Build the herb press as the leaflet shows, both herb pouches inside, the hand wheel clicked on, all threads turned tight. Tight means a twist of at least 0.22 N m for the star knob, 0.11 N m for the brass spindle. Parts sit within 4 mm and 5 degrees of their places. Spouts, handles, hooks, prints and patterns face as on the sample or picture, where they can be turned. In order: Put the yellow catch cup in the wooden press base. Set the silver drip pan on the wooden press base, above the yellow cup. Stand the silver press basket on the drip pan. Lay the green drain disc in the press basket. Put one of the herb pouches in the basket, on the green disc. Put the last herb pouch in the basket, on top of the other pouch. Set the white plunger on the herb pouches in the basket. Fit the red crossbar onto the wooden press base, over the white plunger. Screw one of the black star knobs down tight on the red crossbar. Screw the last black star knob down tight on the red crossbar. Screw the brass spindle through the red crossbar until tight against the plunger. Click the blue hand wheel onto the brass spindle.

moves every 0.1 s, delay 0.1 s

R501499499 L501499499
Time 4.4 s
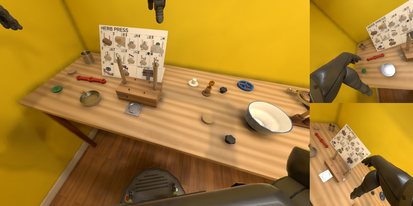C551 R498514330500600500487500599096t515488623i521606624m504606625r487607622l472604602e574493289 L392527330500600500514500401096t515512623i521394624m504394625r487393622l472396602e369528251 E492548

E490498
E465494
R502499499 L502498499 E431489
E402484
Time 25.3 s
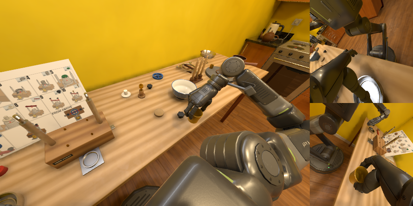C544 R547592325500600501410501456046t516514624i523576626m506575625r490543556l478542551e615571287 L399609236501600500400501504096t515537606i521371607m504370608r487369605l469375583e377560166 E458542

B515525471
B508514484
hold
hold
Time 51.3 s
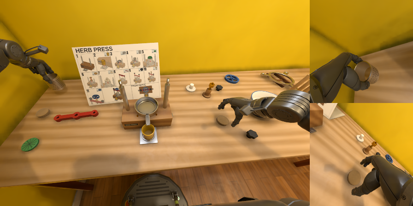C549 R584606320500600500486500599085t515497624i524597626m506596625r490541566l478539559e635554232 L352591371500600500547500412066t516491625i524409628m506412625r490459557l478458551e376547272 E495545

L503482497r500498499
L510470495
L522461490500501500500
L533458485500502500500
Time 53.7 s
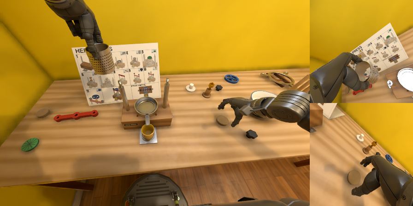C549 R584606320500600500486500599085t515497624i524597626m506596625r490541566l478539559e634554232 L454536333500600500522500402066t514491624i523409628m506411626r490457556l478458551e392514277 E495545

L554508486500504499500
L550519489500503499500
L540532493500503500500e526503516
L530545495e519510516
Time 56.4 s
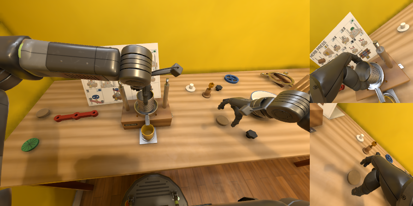C549 R584607320500600500486500599085t515497624i524597626m506596625r490541566l478539559e634554232 L486581326500600500515500401066t515491625i523409627m506411626r490457556l478458551e411526295 E495545

L499506499
L499505499
hold
L499501500
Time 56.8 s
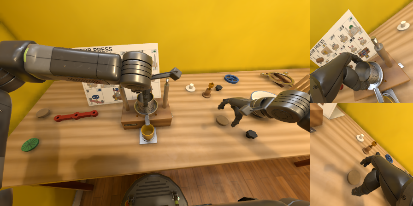C549 R584606320500600500486500599085t515497624i524597626m506596625r490541566l478539559e634554232 L487583326500600500515500401066t515491624i523409627m506412625r490457556l478458551e411528295 E495545

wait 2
L499501499t499486499m500513498
L499502499t500495500i500501500m500505500
L499501499t500501500i500499500m500499500
Lt500501500i500498500m500499500
L499500500t500501500i500497500m500498500
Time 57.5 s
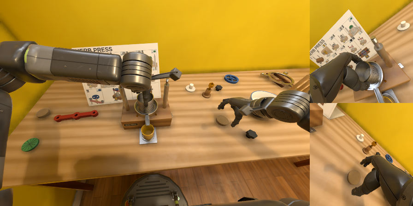C549 R584606320500600500486500599085t515497624i524597626m506596625r490541566l478539559e634554232 L487583326500600500515500401069t515493624i523408627m506410625r490457556l478458551e411528295 E495545

L499497500t500502500i500497500m500498500
L499487499t500507500i500495499m500493500r500501501l500501501
L498475499t500511500i500493498m500493500r500501502l501502504
L494462499500500500500t500509500i500492498m500495500r500502506l500501503
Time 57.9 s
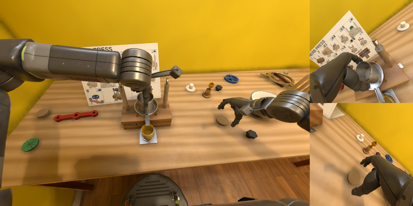C549 R584606320500600500486500599085t515497624i524597626m506596625r490541566l478539559e634554232 L487580326500600500515500401078t515498625i523403627m506405625r490457556l478458551e411527295 E495545

L488454497t500504500i500495499r500501504l501502505
L474457493r500501506l500500503e479480481
L461468489i500502500r500501505l500500503
L450484486i500503500r500502503l500500502
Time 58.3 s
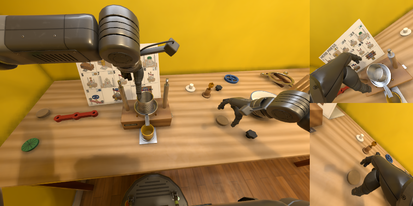C549 R583607320500600500486500599085t515497624i524597626m506596625r490541566l478539559e634554232 L479564324500600500515500401089t515504625i523397625m506402625r490459563l478460556e406520290 E495545

L446497485i500503500r500500502
L446507485i501503500r500500501l500500501
L447512486l500500501e454518463
L448515486i500501500e457520459
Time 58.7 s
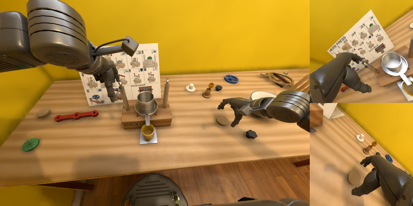C549 R584607320500600500485500599085t515497624i524597626m506596625r490541566l478539559e634554232 L458564318501600500515500401087t515504625i524402626m506402625r490460566l478460558e387523278 E495545

L449516486l501501501e460523456
L448518485e464525452
L449519486
L449521486
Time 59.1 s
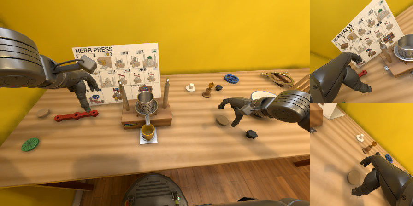C549 R584606320500600500486500599085t515497624i524597626m506596625r490541566l478539559e634554232 L437570312500600500515500401087t515504625i523402625m506402625r490460566l479461559e370532260 E495545

L449521486
L449521486
L450521486
L450521486
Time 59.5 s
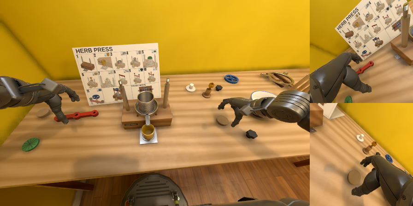C549 R584606320500600500486500599085t515497624i524597626m506596625r490541566l478539559e634554232 L417579307500600500515500401087t515504625i523402625m506402625r490460566l479461559e360544236 E495545

L450520487
L450520487
L450520486e506514451
L450520486e508513457
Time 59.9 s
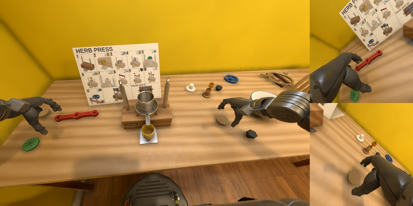C549 R584606320500600500486500599085t515497624i524597626m506596625r490541566l478539559e634554233 L396588301500600500515500401087t515504625i523402625m506402625r490460566l479461559e360552212 E495545

L450519487e509511462
L450519487e510507468
L450519486e509506473
L452520486e508505478
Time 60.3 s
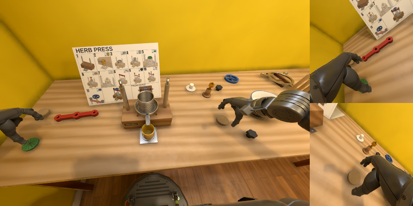C549 R584606320500600501486499599085t515497624i524597626m506596625r490541566l478539559e634554233 L375596295500600500515500401087t515504625i523402625m506402625r490460566l479461559e364556196 E495545

L456521488e506504484
L471522492e504503491
L488521497
L497513500
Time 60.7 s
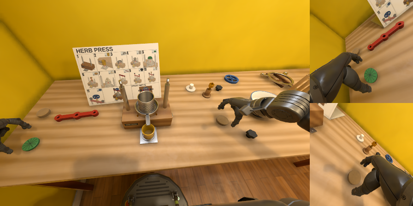C549 R584606320500600500486500599085t515497624i524597626m506596625r490541566l478539559e635553233 L361605290501600500515500401087t515504625i523402625m506402625r490460566l479461559e367558189 E495545

hold
hold
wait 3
L502500502
hold
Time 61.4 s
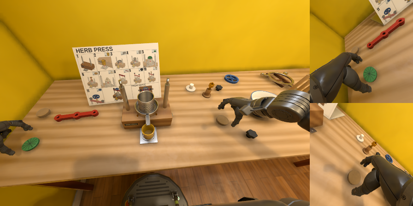C549 R584606320500600500486499599085t515497624i524597626m506596625r490541566l478539559e634554233 L360607290500600500515500401087t515504625i523402625m506402625r490460566l479461559e367558189 E495545

hold
L500499502
hold
L501500501t500498500i500502500m500502500
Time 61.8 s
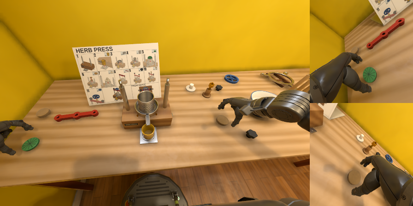C549 R584606320500600500486500599085t515497624i524597626m506596625r490541566l478539559e634554233 L360607290500600500515500401087t515504625i523402625m506402625r490460566l479461559e367558189 E495545

L502506499t500496500i500505500m500505500
L504512498500501500500t500496500
L503515499t500496500i500504500m500505500
L501515500t500496500i500504500m500505500
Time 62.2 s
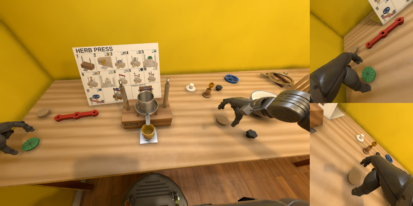C549 R584606320500600500486500599085t515497624i524597626m506596625r490541566l478539559e634554233 L361610290500600500515500401079t515500625i523407626m506406625r490460566l479461559e367558188 E495545

L500513501t500496500i500504500m500505500
L500511501t500496500i500504500m500505500
L500509501t500496500i500504500m500505500
L500508501t500496500i500504500m500505500
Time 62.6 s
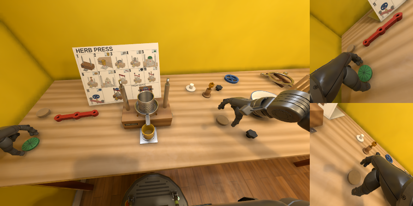C549 R584606320500600500486500599085t515497624i524597626m506596625r490541566l478539559e634554233 L361615290500600500514500401069t515496625i523411625m506412625r490460566l479461559e367557189 E495545

Lt500496500i500504500m500505500
Lt500496500i500504500m500505500
Lt500496500i500505500m500505500
Lt500496500i500505500m500505500
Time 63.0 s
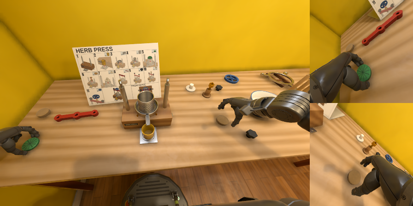C549 R584606320500600500486499599085t515497624i524597626m506596625r490541566l478539559e634554233 L361617290500600500514500401059t515491625i523416625m506417625r490460566l479461559e367557189 E495545

Lt500496500i500505500m500505500
Lt500501500i500505500m501500500
Lt500495500i500501500m500502500
Lt500489499i500503499m500504499r500500498l500500498
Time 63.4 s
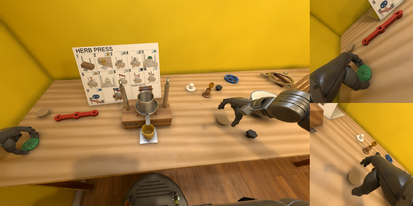C549 R584606320500600500486500599085t515497624i524597626m506596625r490541566l478539559e634554233 L361617290500600500514500401055t515491625i524421626m506420625r490460566l479461559e367557189 E495545

Lt501483498i500505499m500507498r500500497
Lt501485498i499506499l501500497
L500501501t501485498i499508499m500509498r500500497
Lm500509499r500500497l501499497
Lr500500497
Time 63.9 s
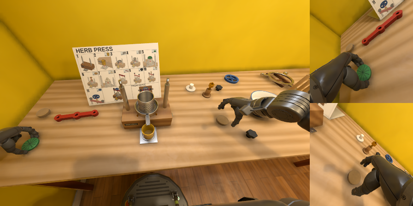C549 R584606320500600500486500599085t515497624i524597626m506596625r490541566l478539559e634554233 L361617290500600500514500401053t515488624i524421625m506420625r490460563l479461556e367557189 E495545

L500500501
L500497501m500508499r500500497l500500498
L500491501e500504498
L500482501
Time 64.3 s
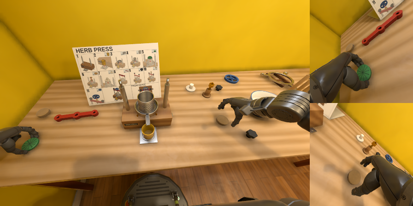C549 R584606320500600500486500599085t515497624i524597626m506596625r490541566l478539559e634554233 L361617290500600500514500401052t515488624i524421625m506420625r491460560l479460554e367557189 E495545

L501475501r499499498l500499498
L501475500
L500479501
L500488501r500498499l500499499
